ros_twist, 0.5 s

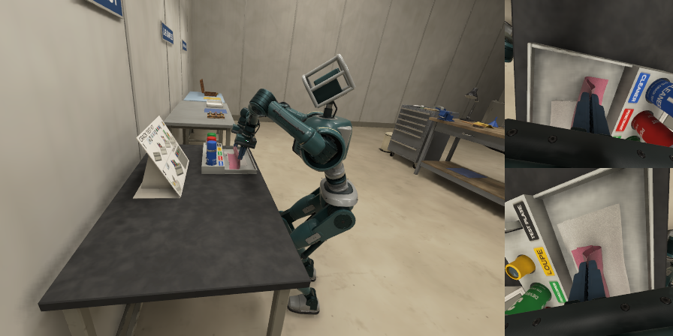R 520 -215 82, 24 9 -97, -91 -32 -26, 2. L 442 -12 80, 23 8 -97, 91 33 24, 2. Base. Camera 192 1166 541, 14 -91 -40, -98 -18 8

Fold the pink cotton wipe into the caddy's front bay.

right_twist: {linear: {x: -0.071, y: -0.023, z: -0.065}, angular: {x: 0.12, y: -0.31, z: 0.00}}
right_gripper: {position: 0.001}
left_twist: {linear: {x: -0.073, y: -0.026, z: -0.065}, angular: {x: 0.12, y: -0.32, z: 0.00}}
left_gripper: {position: 0.001}
cmd_vel: {linear: {x: 0.000, y: 0.000}, angular: {z: 0.000}}
